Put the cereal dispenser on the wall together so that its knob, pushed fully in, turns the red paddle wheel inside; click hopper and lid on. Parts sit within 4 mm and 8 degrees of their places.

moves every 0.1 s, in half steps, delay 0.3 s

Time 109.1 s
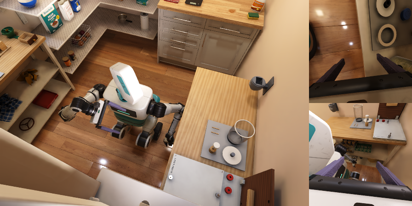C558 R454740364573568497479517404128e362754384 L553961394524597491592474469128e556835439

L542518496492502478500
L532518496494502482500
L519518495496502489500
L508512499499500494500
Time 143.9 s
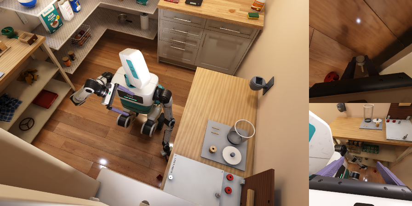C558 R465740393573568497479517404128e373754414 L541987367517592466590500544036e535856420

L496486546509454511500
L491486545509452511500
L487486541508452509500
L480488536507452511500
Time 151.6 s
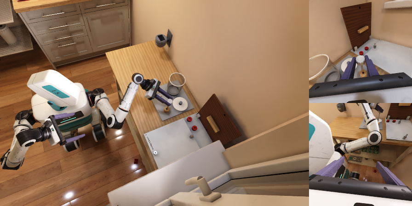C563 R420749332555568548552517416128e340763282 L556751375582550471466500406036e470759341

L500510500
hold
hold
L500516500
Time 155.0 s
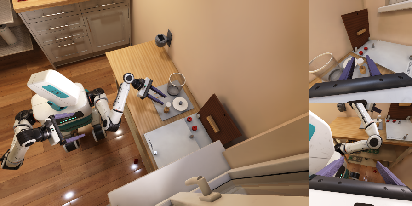C563 R420749332555568548552517417128e340763282 L544746376587540471465508407043e463761337

L462464448542514457500
L466470447544514461500
L472478447546512463500
L474484446548510463500
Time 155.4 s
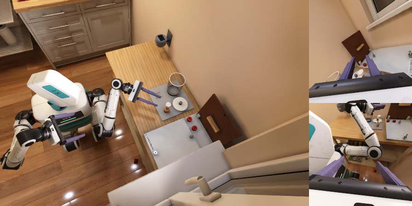C563 R420749332555568548552517417128e340763282 L532731364594510468467548419043e453773329

L476488444551510464500e508550497
L478490442551510464500e510550499
L480494440551510466500e512548499
L479500436551510466500e510548503
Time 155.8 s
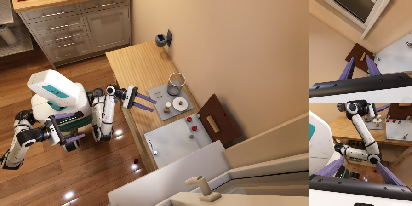C563 R420749332555568548552517416128e340763282 L526726352592496461480581445043e452784327

L479508430551510466500e504552504
L480514428551510468500e496546502
L482522423551512470500
L481530418551514470500
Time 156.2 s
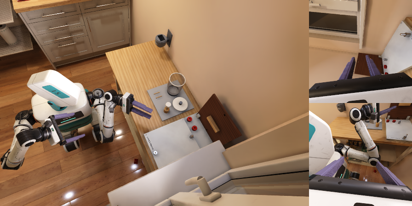C563 R420749332555568548552517416128e340763282 L522726340588490453499597478043e454792327

L481542416551514470500
L481552414551516470500
L480562410551518472500
L480574410552520474500
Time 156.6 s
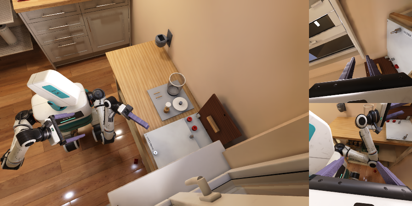C563 R420749332555568548552517416128e340763282 L517730323581491442522596516043e454803329

L478586410552522476500
L477596412550524477500
L475602418548526479500
L474608426546526481500
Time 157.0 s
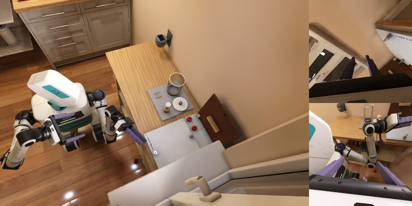C563 R420749332555568548552517416128e340763282 L512746301570502429548573549043e456820334

L471612433542528481500e508556539
L471616437538528482500
L470618445537528484500e513552549
L469622451535528486500e513548551
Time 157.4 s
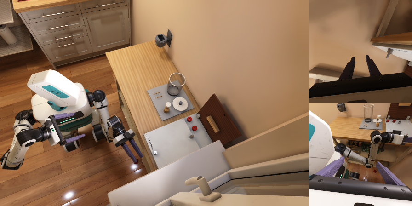C563 R420749332555568548552517416128e340763282 L507770283557519420568543559043e457833342

L470624459531530487500e503548550
L468624465529530487500
L469624471525528487500
L469626475523528488500
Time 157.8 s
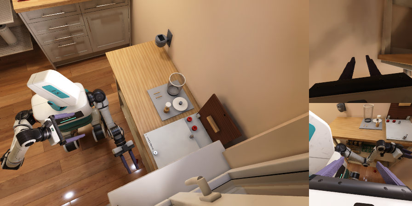C563 R420749332555568548552517416128e340763282 L500796271543535417584518551043e458844353

L472628483519528488500
L475626489515526488500
L479626496513524487500
L484628502510520485500
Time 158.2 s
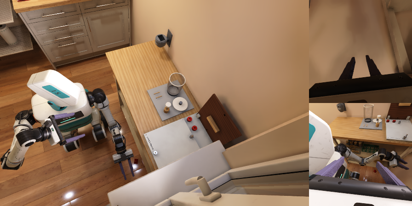C563 R420749332555568548552517416128e340763282 L494821265531546417593502536043e457851362

L491628509510518481500
L497626514508516479500e489524572
L506624523507512475500
L510622533507510473500
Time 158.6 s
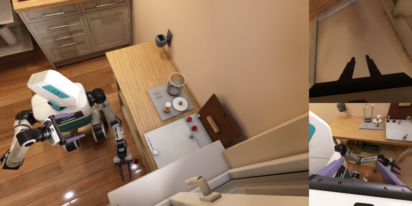C563 R420749332555568548552517416128e340763282 L490849264521552417598489518043e456859377

L513620543509510469500
L517618548512508465500
L516614555514508462500
L514610561516510462500
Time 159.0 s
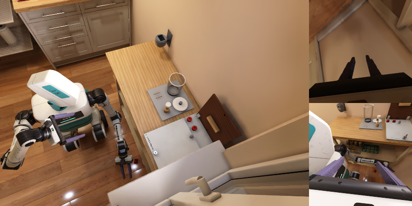C563 R420749332555568548552517416128e340763282 L490877269522553418595470507043e454863393

L511608569518512462500
L508606574522512461500
L502604578524514463500
L498602581526516465500
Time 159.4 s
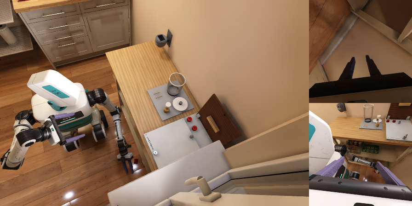C563 R420749332555568548552517416128e340763282 L494903281532554422583445495043e452864406

L497600585529516467500
L495596587529518469500
L492592591531520471500
L488590594533520472500
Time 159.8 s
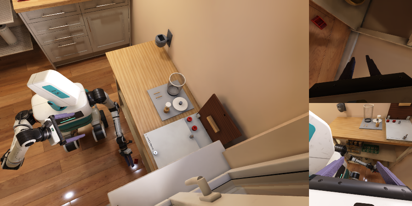C563 R420749332555568548552517416128e340763282 L494929301540558429560425472043e446864417

L484588598533522474500
L482586600534524478500
L481582603534524480500
L479578603534524482500
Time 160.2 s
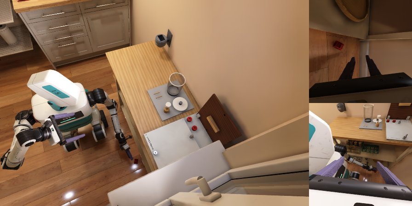C563 R420749332555568548552517416128e340763282 L492949321543565437536424446043e440864423

L475574605535524486500
L477568603533522488500
L479556591527520491500e497496514
L481542572521516494500e505496514
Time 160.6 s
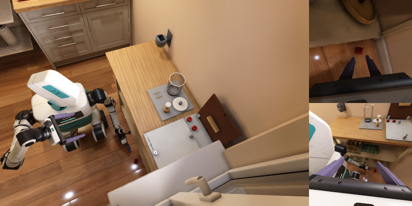C563 R420749332555568548552517416128e340763282 L488965341542573446515435425043e437863426

L486532556518512496500e507496509
L490522541514508497500e503498506
L494512523508504497500e502498502
L497504508e502500500
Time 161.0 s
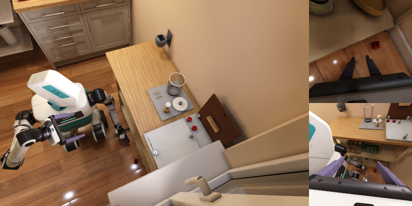C563 R420749332555568548552517416128e340763282 L483978363540581456497453412043e436862430

L500502500e502500500
Le502500500
hold
hold
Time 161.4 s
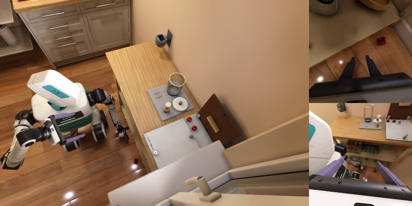C563 R420749332555568548552517417128e340763282 L482980367540582459494458410043e436862430

hold
Le514496503
Le527494505
Le529494505
hold
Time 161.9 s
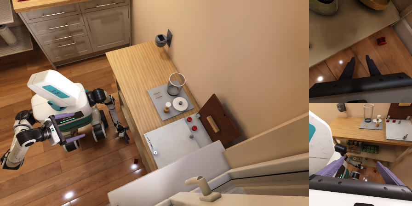C563 R420749332555568548552517416128e340763282 L482981367540582459494458410043e436862430

hold
hold
B503500500
B512500500
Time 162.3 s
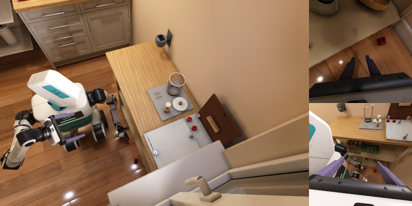C563 R420749332555568548552517416128e340763282 L482981367540582459494458410043e441861431

B525500500
B539500500
B550500500
B556500500
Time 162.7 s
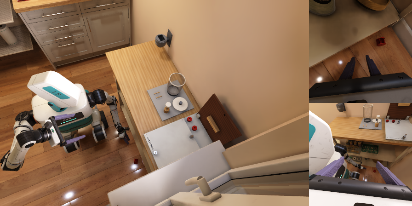C563 R422749327555568548552517416128e342763278 L484981362540582459494457410043e443861426

B558500501
B556500501
B549500500
B539500500
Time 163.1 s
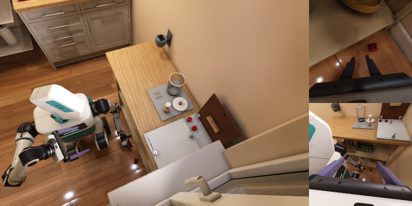C563 R430749308555568548552517416128e349763262 L492981343540582459494458410043e450861411

B526500500
B512500500
hold
hold
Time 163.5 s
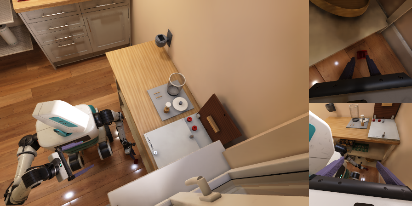C563 R439749289555568549552518417128e359763239 L501981324540582459494458410043e460861388

hold
hold
hold
L504508496502502500500
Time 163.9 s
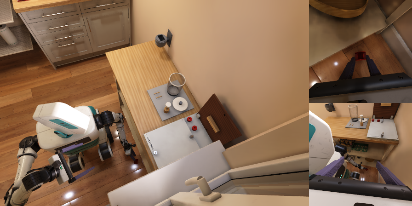C563 R439749289555568549552517417128e360763239 L501981324540582459494458410043e460861388

L507516493
L507520491504502500500
L509520491504502500500
L513520491
L509520493
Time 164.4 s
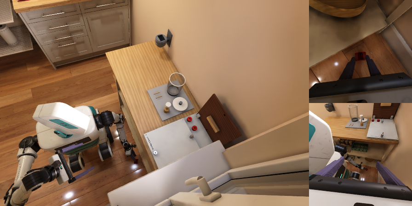C563 R439749288555568549552517417128e360763239 L502982323540582459493458409043e461862385

L507520491
L507520491502500500500
L507520491
L507518493
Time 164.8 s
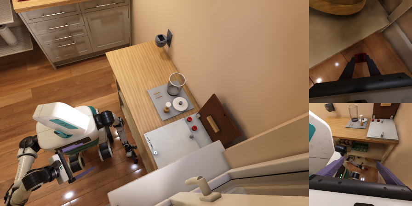C563 R439749288555568549552517417128e360763239 L504987321539583460492460409043e461865376

L508510497
L504504500
hold
hold
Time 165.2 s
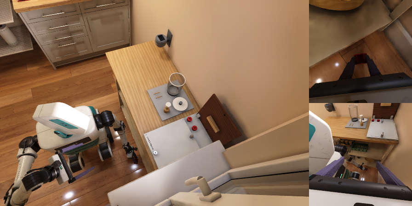C563 R439749288555568549552517417128e360763239 L506991319540583461492461408043e465865369

hold
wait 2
L498500502
hold
hold
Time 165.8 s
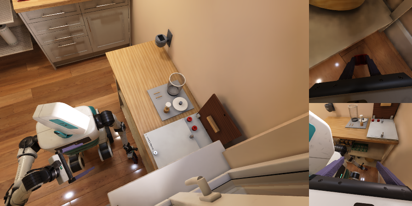C563 R439749288555568549552517417128e360763239 L506991319540583461492461408043e465865369

hold
hold
L500498498500500500482
hold
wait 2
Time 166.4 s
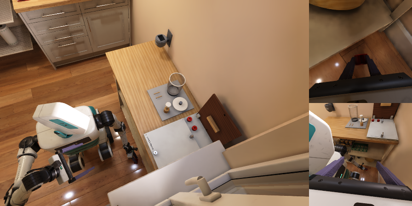C563 R439749288555568549552517417128e360763239 L506991319540583461492461408043e465865369

hold
hold
hold
L500500500500500500495
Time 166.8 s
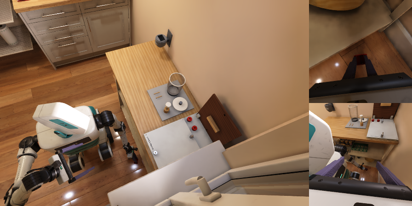C563 R439749288555568549552517417128e360763239 L506991319540583461492461408029e465865370

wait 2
L496488498498500500500e476500523
L494472499e458498545
L492456483490502501500e469492549
L481448454478502504500
L467452433475502511500
L455460418474504517500e503498512
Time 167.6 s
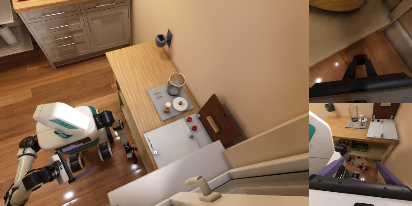C563 R439749288555568549552517417128e360763239 L505989319539583461493460409029e460865374

L447466415476508521500e520498502
L441470416480514522500e548494495
L436474424486516520500e559492490
L439476434490518517500e555494484
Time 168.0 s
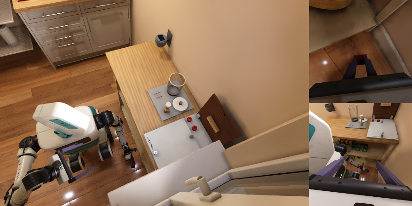C563 R439749288555568549552517417128e360763239 L497978303530577444495442418029e459864380

L448480447491516513500e541494484
L464484464493510509500e527496487
L480490480496506504500e513498493
Le506498497
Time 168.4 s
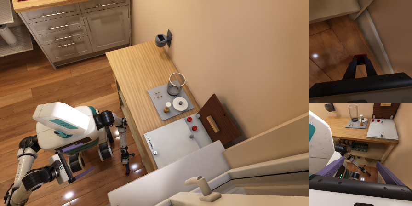C563 R439749288555568549552517417128e360763239 L485973288514574434495434425029e468863378

hold
hold
hold
hold
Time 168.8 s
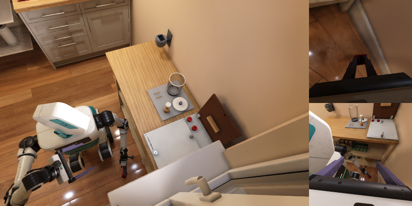C563 R439749288555568549552517417128e360763239 L480971283508573432493432427029e472863375

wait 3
B498500501
B492500505
B482500512
B471500519
L498498500 B461499526
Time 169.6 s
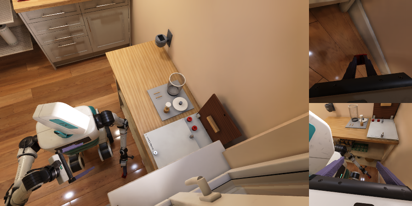C563 R439749289555568549553517417128e360763239 L480971284508573432494432427029e471863376

R500500502 L500498500 B452498532
B445498537
B439498541
B436498543
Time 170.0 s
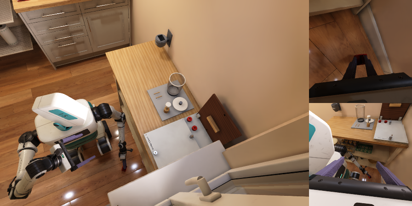C563 R437749305551568552558517420128e360763248 L477971303512573432498432427029e464863391

B435497543
L500500500 B436497543
B439497541
B444498538
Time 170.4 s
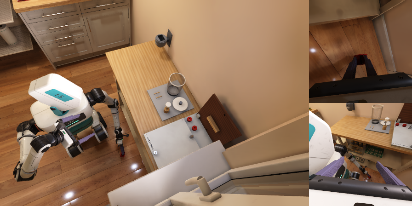C563 R429749336544568558568517428128e361763269 L469971338521573434508432427029e446863423

B450499534
B457499529
B466499523
B477499516
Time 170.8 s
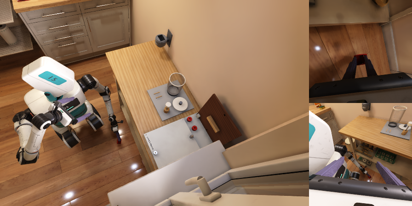C563 R417749364537568563576517437128e358763289 L457971371529572437517432429029e423862454

R501500498 B489500508
hold
hold
hold
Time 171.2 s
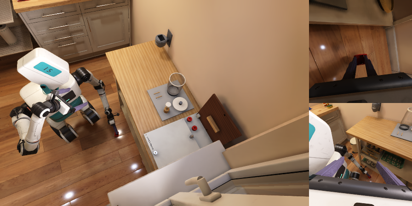C563 R410749378533568565580517442128e355763302 L449971388533572439521432430029e407862471

hold
hold
R500498500 L500498500
R500494500e500494500 L500494500e500494500
R500486500e500486500 L500486500e502486499
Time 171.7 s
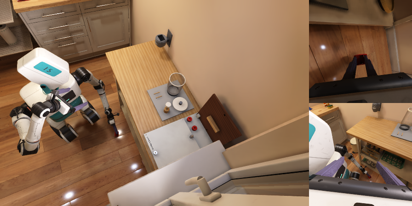C563 R410749377533568566580517442128e355763302 L450971388533573439521432430029e408863470

R500480500e500480500 L500478500e502478499
R500474500e500474500 L500474500e502472501
R500468500e500468500 L500468500e502466501
R500462500e500462500 L500460500e496462501
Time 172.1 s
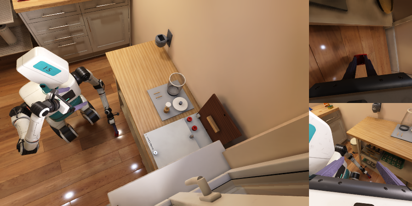C563 R410746377533568566580517442128e355760302 L450968388533573439521432430029e407860470

R500456500e499456502 L500454500e485460502
R500450500e499452504 L499448498e472462502
R500450500e499452502 L500448500e477460502
R500454500e500456500 L500454500e493458502
